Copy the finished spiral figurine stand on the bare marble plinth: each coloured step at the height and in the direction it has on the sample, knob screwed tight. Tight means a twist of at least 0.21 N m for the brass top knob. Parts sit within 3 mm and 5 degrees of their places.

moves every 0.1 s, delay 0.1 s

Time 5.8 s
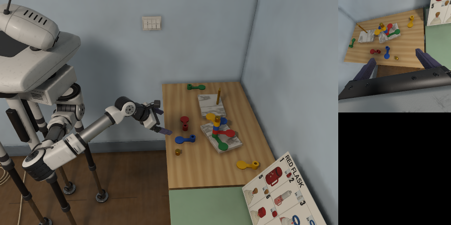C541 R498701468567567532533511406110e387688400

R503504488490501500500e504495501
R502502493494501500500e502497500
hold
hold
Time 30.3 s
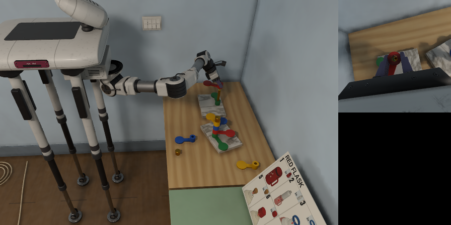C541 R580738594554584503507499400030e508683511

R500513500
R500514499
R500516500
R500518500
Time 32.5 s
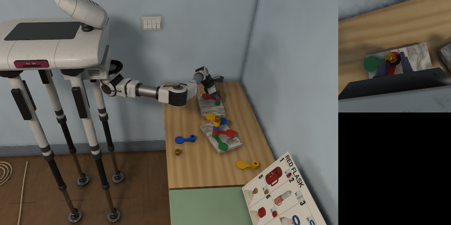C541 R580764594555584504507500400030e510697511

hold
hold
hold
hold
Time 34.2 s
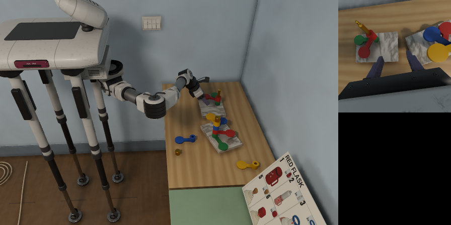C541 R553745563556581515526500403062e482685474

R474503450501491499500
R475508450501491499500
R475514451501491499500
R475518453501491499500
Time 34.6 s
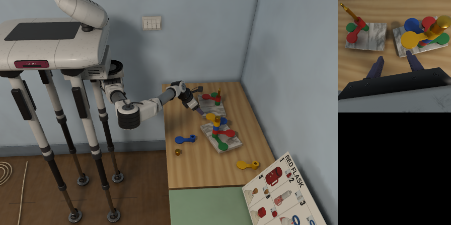C541 R543746542556580523537500407062e455685458

R476521455501491499500e441507489
R477523458501492498500e448506495
R480523464501493499500
R485518472501494499500
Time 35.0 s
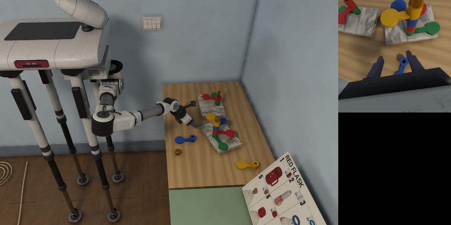C541 R532755521555577531549500413062e425689453

R490512482
R495506491500498500500
hold
hold
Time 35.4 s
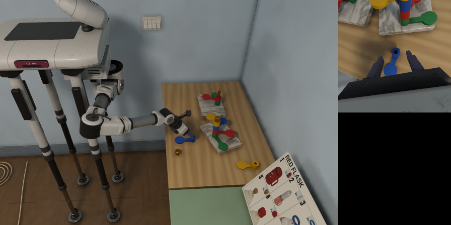C541 R528760514555577534553500415062e420691452

hold
R510511506
R518523511
R519531512
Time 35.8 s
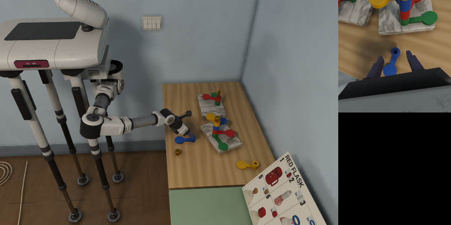C541 R531762516554577534554500416062e426694452

R513531508
R507526504
R503521502
R501512501
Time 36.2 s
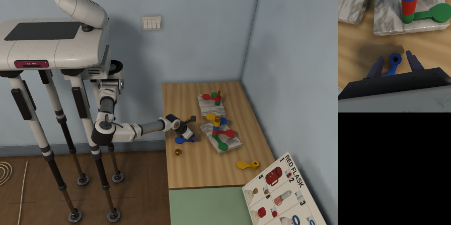C541 R536773519554577535554500416062e431701452

hold
hold
R500500499500500500460
R500500499500500500460
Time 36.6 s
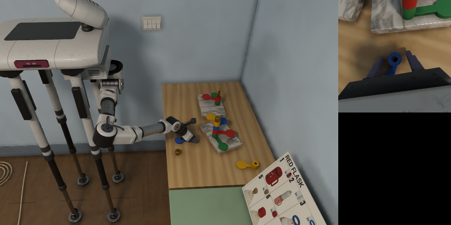C541 R536777519554577534554500416062e432704452

R500500500500500500460
hold
R500500500500500500460
R500500500500500500465
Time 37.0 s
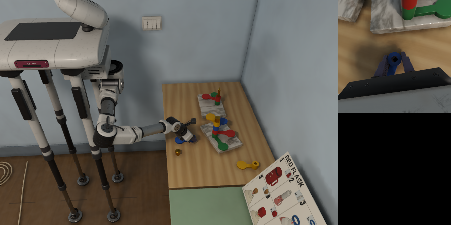C541 R536777519554577534554500416030e432704452

hold
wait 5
R501484501
R502468504500498500500
R504456510500495500500
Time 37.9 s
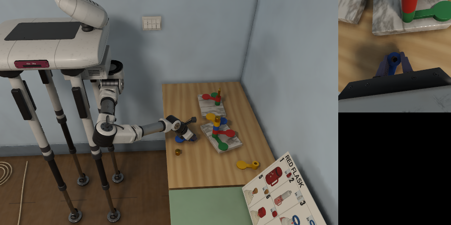C541 R536772519554577535554500416030e432702452

R507453516500493500500
R510451520500492500500
R511452522500491500500
R513455526500490500500
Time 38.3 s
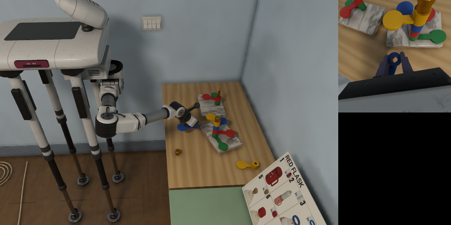C541 R539753526550577539562500422030e435690453

R516460531500490500500
R520468538501490500500
R523476542501490500500
R525485545500490500500
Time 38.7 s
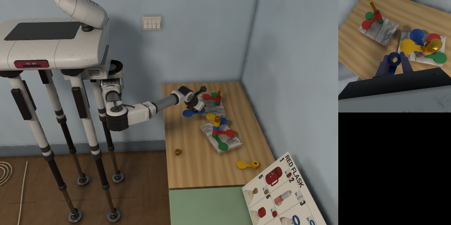C541 R546737540544577547573500431030e447684456

R525491547500490500500
R525496548500491499500
R526499547500492499500
R526500547500492500500
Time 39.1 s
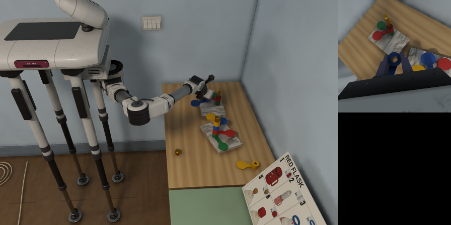C541 R557734560537577552582500442030e468684464

R525500547500492500500
R523500543500492500500
R521499538500493499500
R516499528501495499500
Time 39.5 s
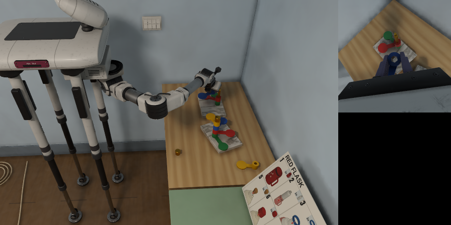C541 R567734578530577556588500452030e487686477

R510500519501497500500
R505500509500498500500
hold
hold
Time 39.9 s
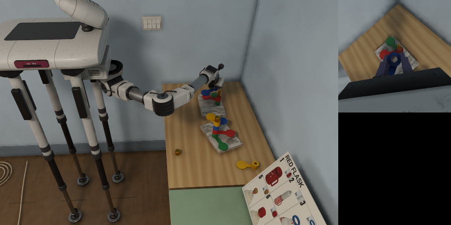C541 R571734586528577557590500456030e494688485

hold
R508500508
R516501517
R519502521500501500500
R517502519
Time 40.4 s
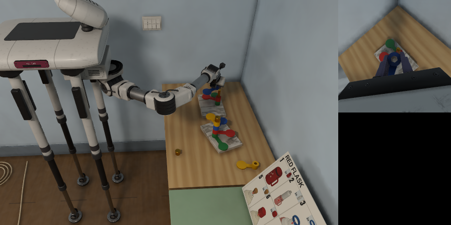C541 R575734590527577557590500457030e498688491

R513504514
R508507509
R504510504
R501512501
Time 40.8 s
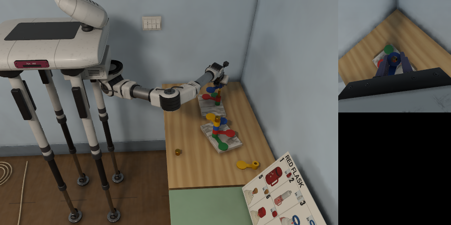C541 R579736595528577557590500456030e502690495

R500513499
R500514499
R500514500
R500515500
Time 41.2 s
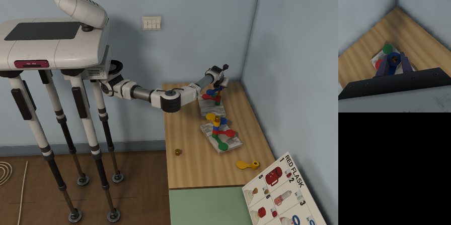C541 R580742595528577557590500456030e502693495

R500520500
R500524500
R500523500
R500520500
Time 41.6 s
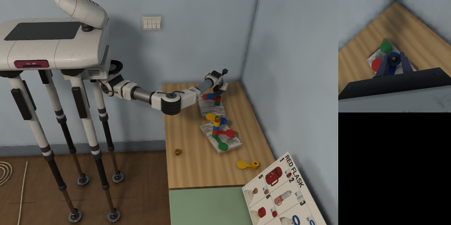C541 R580750595528577557590500456030e502696495

R500514499
R500508500
hold
hold
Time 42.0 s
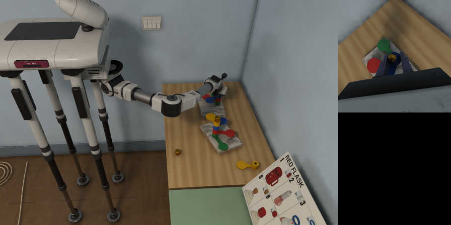C541 R580756595529577557590500456030e503699495

hold
R500500500500500500532
hold
hold
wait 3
